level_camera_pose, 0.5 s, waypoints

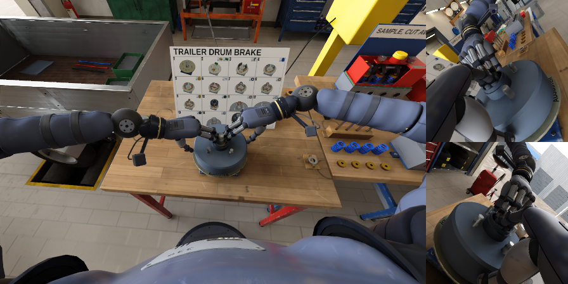R 84 429 299, -42 90 -9, -89 -43 -17, 72, tips 15 2 124, 21 89 126, 8 89 126, -10 43 56, -22 42 51. L -34 429 276, 43 90 8, -88 43 -17, 73, tips 13 -2 124, 22 -90 125, 8 -89 126, -10 -42 56, -22 -42 51. Base. Head -7 56. Camera 1398, 0 83 56, 100 0 0
R521607325458590491411457483072t500500500i500500500m500500500r500500500l500500500 L492607319543590508412543483073t500500500i500500500m500500500r500500500l500500500 B500500500 E500500

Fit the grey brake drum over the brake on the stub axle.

R524600325457590491412456483093i506521497m497520497r500498509l501497507 L488600318543590509412544483093t503502500i503481498m496480497r500502507l500502506
